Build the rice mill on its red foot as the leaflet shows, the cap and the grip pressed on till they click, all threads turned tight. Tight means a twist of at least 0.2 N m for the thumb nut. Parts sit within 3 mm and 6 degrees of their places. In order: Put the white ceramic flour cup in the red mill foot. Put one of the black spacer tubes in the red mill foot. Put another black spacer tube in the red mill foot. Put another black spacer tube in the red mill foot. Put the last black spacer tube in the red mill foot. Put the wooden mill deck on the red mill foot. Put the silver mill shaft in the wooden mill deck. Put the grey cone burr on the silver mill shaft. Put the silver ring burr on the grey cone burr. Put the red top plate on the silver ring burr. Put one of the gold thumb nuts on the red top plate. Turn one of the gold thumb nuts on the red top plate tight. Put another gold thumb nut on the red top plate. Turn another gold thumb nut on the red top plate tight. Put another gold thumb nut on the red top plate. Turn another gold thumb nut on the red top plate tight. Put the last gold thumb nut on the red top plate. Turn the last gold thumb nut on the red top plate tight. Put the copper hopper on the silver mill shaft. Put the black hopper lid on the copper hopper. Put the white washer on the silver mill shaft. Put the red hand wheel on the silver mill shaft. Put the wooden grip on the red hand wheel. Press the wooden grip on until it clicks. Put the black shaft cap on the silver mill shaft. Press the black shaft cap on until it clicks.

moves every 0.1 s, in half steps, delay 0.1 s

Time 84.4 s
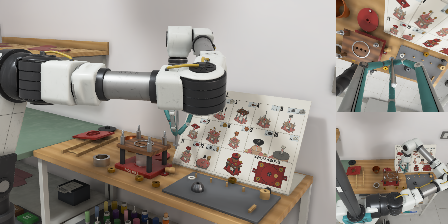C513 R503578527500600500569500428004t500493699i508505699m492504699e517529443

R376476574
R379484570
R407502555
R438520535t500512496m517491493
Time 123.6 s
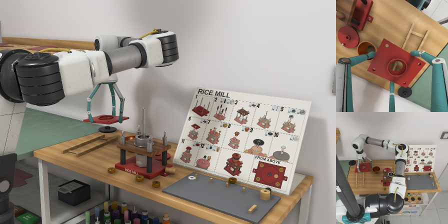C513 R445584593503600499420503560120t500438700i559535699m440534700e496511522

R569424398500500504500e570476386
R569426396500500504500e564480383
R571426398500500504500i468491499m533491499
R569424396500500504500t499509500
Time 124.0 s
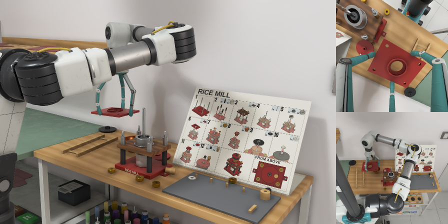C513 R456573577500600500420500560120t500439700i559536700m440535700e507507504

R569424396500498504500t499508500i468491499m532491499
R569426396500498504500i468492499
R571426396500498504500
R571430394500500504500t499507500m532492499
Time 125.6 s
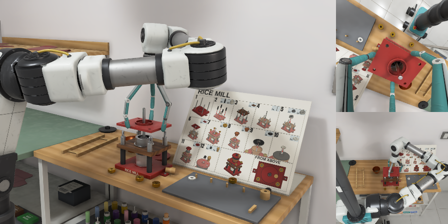C513 R484577538495600502419495559120t500439700i559536700m441536700e518518455

Rt499506500
Rt499506500
Rt499506500
Rt499506500
R496496498t499506500
R496500498t499506500
R496506498t499506500
R498510500t499506500
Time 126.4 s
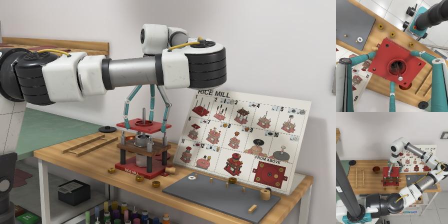C513 R484578538495600502419495559120t500439700i559536700m441536700e518518455

R498510500t499506500
R498510500t499506500
R498510498t499506500
R496510498t499506500
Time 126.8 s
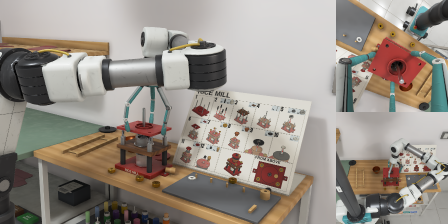C513 R484580538495600502419495559120t500439700i559536700m441536700e518519455

R496510498t499506500
R496510500t499506500
R498512500t499506500
R498512500t499506500
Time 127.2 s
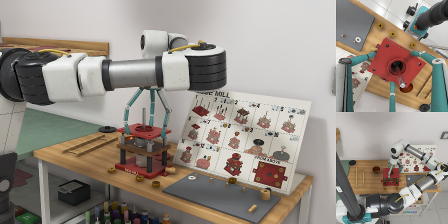C513 R484583538495600502419495559120t500439700i559536700m441536700e518520454

R498512498t499506500
R496510498t499506500
R496510498t499506500
R496510500t499506500
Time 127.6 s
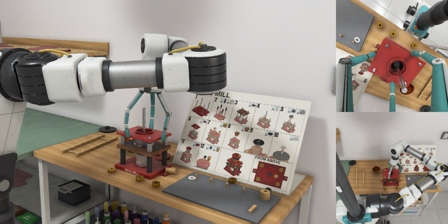C513 R484585538495600502419495559120t500439700i559536699m441536700e518521454

R496508500t499506500
R496506500t499506500
Rt499506500
R498496500t499506500
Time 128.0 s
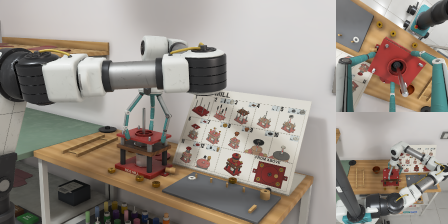C513 R484586538495600503419495559120t500439700i559536699m441536700e518521454

Rt499506500
R496496500500500500500t499506500
Rt499506500
Rt499506500
Rt499506500
R496498498t499506500i472490500m528490500
Rt499502500i487497501m513497501
Rt500499500i500501500m500501500
Ri501501500m499501500
Rt500498500i501501500m499501500
Rt500498500i501501500m499501500
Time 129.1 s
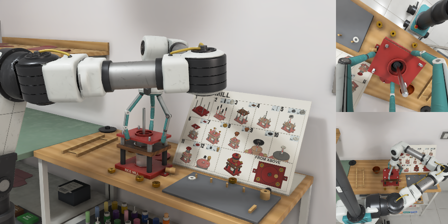C513 R484586538495600503419495559126t500436700i562537699m438537700e518521454

Rt500496500i503502500m498502500
R498498500t500491500i504502500m495502500
Ri503501500m496501500
Ri500499500m499499500
Ri498498500m502498500
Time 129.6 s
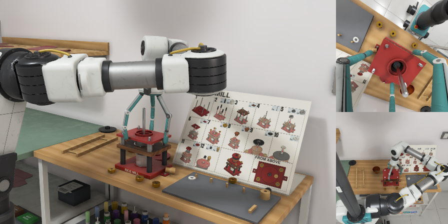C513 R484586538495600502419495559136t500428700i565538700m434538700e518521454

R500480498m503498500
R502458496500498500500i499499500m501499500
R518446491500486500500t500506500i495497500m504497500
R535450482502470498500t500511500i490494500m509495500
R553464477502456498500t500511500i490494500m510494500
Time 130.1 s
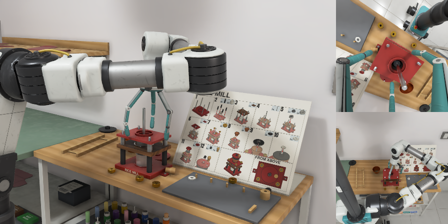C513 R486581537495600502417494556127t500432700i560535699m438535700e518520452

R563476471502450498500t500511500i490494500m510494500
R567486471502448498500t500511500i489494500m510494500
R569492469502448498500t500511500i489494500m511494500
R569498469502448498500t500512500i490494500m511494500
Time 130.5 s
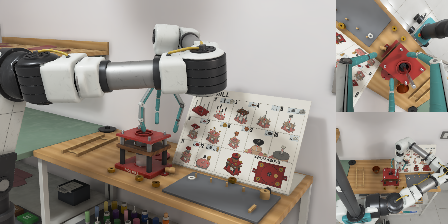C513 R496577533495600502405494531094t500447700i546527699m452527699e517521445

R569498469502446496500t500512500i490494500m510494500
R569500469502446496500t500512500i490494500m510494500
R569502469502446496500t500512500i490494500m510494500
R567504469500448496500t500513500i490494500m510494500
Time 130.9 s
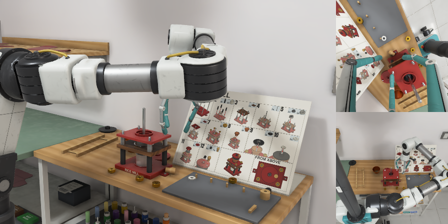C513 R508577528495600502400495502063t500463700i533519699m466520700e516523439

R567508469500448496500t500506500i490494500m510494500
R567512471500448496500t500505500i496498500m504498500
R567514471502448496500i497498500m505498500
R567514471502448494500t500505499i495497499m505497499
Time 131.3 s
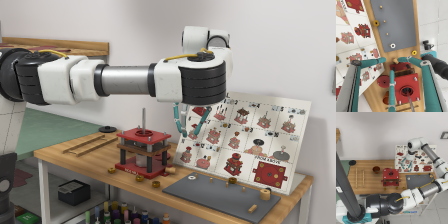C513 R519579524496600501404497473041t500474700i523513699m476514700e515524435

R565514469502448494500t500500499i499499500m502499500
R565516469500448494500t500499500
R567516469500448496500
R567516471500448496500
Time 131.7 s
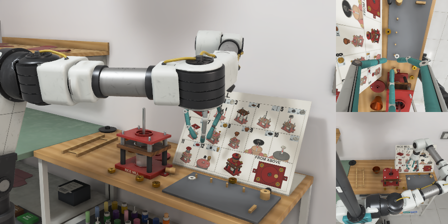C513 R531582519499600501415499447037t500475699i521512699m478513699e514526432

R567514471502448496500
R567516469502450494500
R565516469502450494500
R561520471502450494500
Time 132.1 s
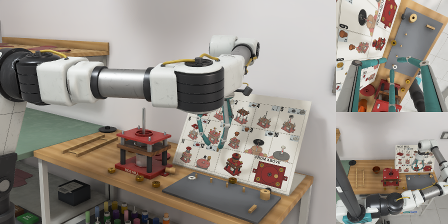C513 R542585514500600501434501425037t500475700i522512699m478513699e513526429

R557528473500452496500
R543542480500462496500
R527558487
R512562493
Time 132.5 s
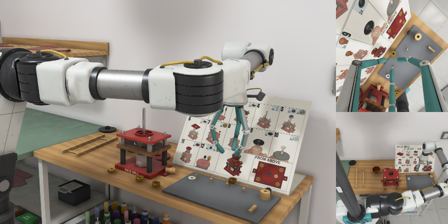C513 R551591510501600502454502411037t500475700i522512699m478513699e513528428

R502560496
R498542498
R498524498
hold
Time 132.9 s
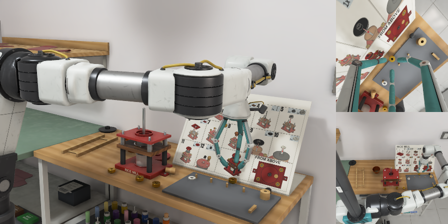C513 R552600510502600502456502410037t500475700i522512699m478513699e512529427

R496500500
R496498500
hold
hold
R496496500500482500500
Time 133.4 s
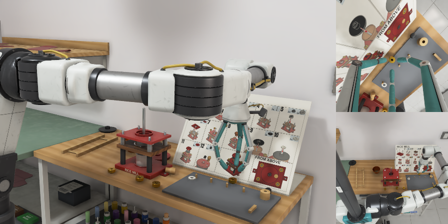C513 R552601510502600502456503410037t500475700i522512699m478513699e512529427

R496496500500464500500
R498496500498438500500e502494502
R498498500498420500500
R498496500498406500500
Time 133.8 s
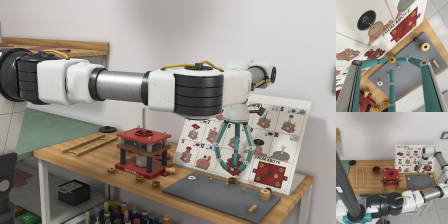C513 R552601510501600502482502402037t500475700i522512699m478513699e513528428

R496498500498400500500
R496496500498398500500
R496496500498398500500
R498496500498400500500
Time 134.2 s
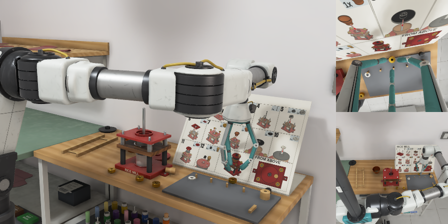C513 R552601510500600501537501407037t500475700i522512699m478513699e513528428

R498496498498404500500
R498496500498418500500
R496496500498438500500
R496496500500462500500
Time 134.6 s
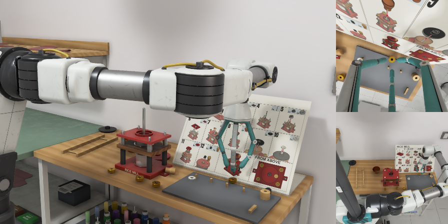C513 R552601510500600500576500435037t500475700i522512699m478513699e513528429

hold
hold
R496498498500498500500
hold
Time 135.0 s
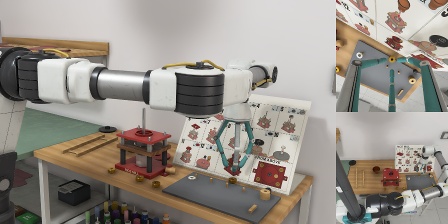C513 R552601510500600500581500441037t500475700i522512699m478513699e513528429

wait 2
R498520500
R498542500
R498560500
R498560498
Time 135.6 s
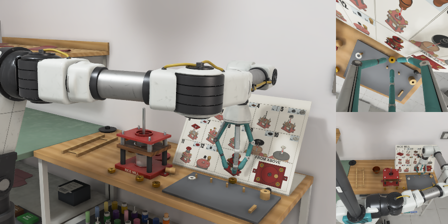C513 R552605510500600500581500441037t500475700i522512699m478513699e513529429

R496542498
hold
hold
Rt500503500i498499500m502498500
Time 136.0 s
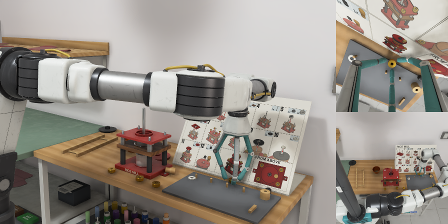C513 R552612510500600500581500441037t500475700i522512699m478513699e513530429

Rt500505500i496498500m504497500
Rt500505500i496498500
Rt500505500i496498500m504498500
Rt500505500i496498500m504498500
